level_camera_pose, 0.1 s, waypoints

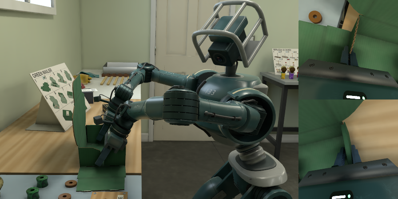R -197 451 1201, -47 88 -8, -11 3 99, 21. L -164 458 979, -52 85 -5, -11 -1 99, 3. Base. Camera 481, 0 23 97, 100 -2 0
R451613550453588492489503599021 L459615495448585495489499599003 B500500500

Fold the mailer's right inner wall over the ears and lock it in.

R450614551453588495488500599011 L459615495448585495488499599000
